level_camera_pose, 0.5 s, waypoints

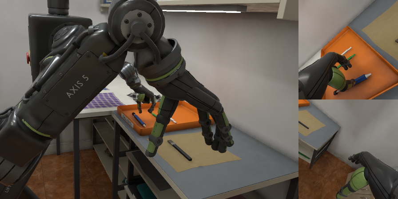R 72 198 385, 0 100 0, 91 0 41, 96, tips 15 -12 123, 21 106 124, 4 106 125, -13 107 122, -28 104 102. L 12 439 1192, -1 100 0, -91 -1 -41, 35, tips 15 -22 125, 24 -72 126, 7 -72 125, -10 -40 66, -21 -39 59. Base. Camera 1318, 2 30 95, 100 -7 0
R518550346500600500591500541096t500500500i500500500m500500500r500500500l500500500 L503610548499600500409499459035t500500500i500500500m500500500r500500500l500500500 B500500500

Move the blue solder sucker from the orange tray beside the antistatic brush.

L497613556499600500408499462036m500499500
